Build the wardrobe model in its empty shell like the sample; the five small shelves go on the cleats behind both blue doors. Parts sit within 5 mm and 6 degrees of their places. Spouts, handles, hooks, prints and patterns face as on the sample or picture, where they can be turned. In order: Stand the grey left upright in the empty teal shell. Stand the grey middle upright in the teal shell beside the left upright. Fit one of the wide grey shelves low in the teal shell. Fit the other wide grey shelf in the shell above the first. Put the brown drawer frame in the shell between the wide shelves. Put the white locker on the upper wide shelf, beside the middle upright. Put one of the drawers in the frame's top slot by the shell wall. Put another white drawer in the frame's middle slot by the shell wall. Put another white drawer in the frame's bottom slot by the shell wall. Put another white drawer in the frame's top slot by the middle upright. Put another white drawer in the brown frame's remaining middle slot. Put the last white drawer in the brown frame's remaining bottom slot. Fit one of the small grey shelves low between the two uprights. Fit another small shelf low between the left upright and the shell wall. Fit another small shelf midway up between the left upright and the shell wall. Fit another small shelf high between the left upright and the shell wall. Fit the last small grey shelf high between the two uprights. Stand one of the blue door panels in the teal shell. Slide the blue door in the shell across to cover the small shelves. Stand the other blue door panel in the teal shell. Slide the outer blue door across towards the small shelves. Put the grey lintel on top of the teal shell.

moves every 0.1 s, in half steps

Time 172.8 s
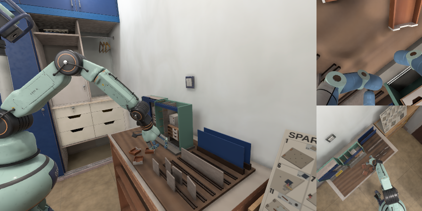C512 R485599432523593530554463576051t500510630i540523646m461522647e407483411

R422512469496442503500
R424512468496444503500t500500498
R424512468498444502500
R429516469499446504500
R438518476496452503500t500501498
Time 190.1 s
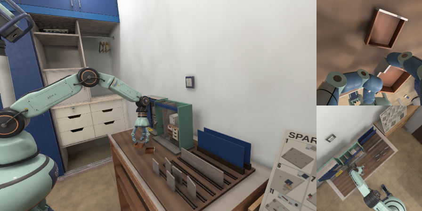C512 R462601463493594467483466407038t500510628i532517648m469517648e404497446

R519486494500438500500
R519486492500438500500
R519486492500436500500
R519486492500436500500
R521486492500438500500
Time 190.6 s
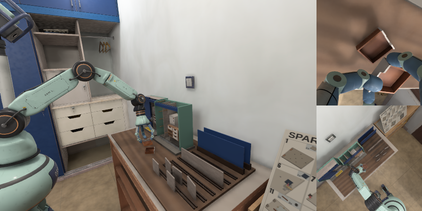C512 R468598461513594469538467414038t500510627i532517648m469517648e400489444

R521486492500438498500
R518486490500438498500
R518486490500438500500
R521486492500438500500
R521486492500436500500
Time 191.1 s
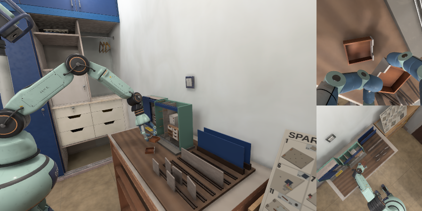C512 R474594459528594481579466449038t500510627i532517648m469517648e397482438

R520486490500436500500
R520488490500438500500
R520486490500438500500
R520488490500440500500
R521488492502442500500
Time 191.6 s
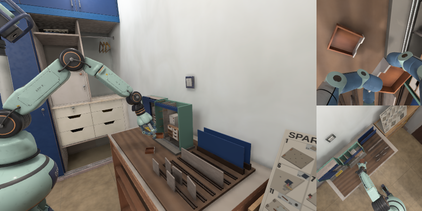C512 R480591457533594500594467501038t500510628i532517648m469517648e397478431

R521488494502446500500
R527492501500458500500
R531498510500472500500
R531504514500486500500
R527506515
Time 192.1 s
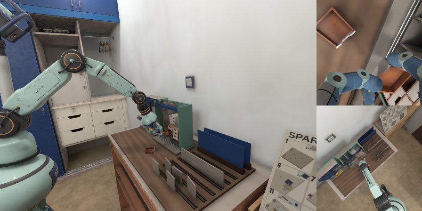C512 R487589458531594512589467531038t500510627i532517648m469517648e401481428

R514504509
hold
hold
R500500500
hold
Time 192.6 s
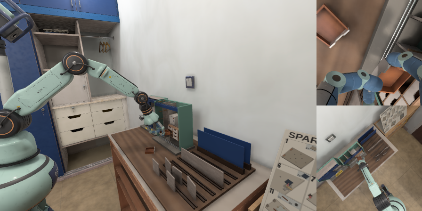C512 R489590460531594512589466531038t500510627i532517648m469517648e402482429

R502500502500498500500
R506500501500498498500
R509500502500498498500
R511500504
R511500504500498500500
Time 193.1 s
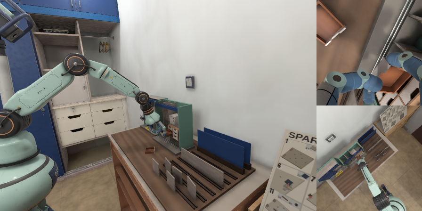C512 R491590460532594512588466533038t500510628i532517648m469517648e402483429

R509502504
R505502505
R505500507
R507498507500498500500
R511500502500494500500
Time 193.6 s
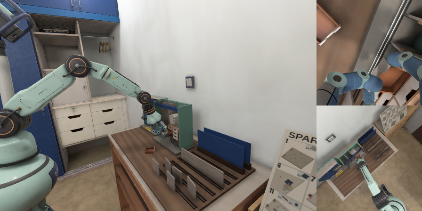C512 R493590462532594513588466534038t500510627i532517648m469517648e404485429

R514500499500490500500
R516500499500488500500
R518500500500488500500
R521500502500488500500
R521502504502492500500
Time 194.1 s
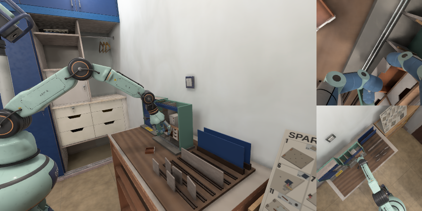C512 R498590462530594516584466543038t500510627i532517648m469517648e407489429

R520502506
R514500507
hold
R502500502
hold
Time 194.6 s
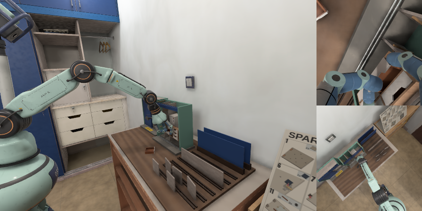C512 R500590463530594517583466543038t500510628i532517648m469517648e408492429

hold
Ri511506500m489506500
Rt500501499
Ri512507500m488507500
Ri506504499m492504499
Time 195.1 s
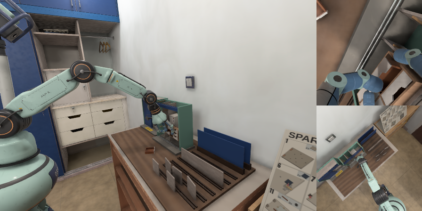C512 R500590463530594517583466543054t500511627i542523648m459523648e408492429

Ri499501499m499501499
Rm502499499
Rt500500501i497499500m503499500
Rt500499501i498499500m503499500
Rt500499501
Rt500499501
Rt500500501
hold
R498500498t500500502
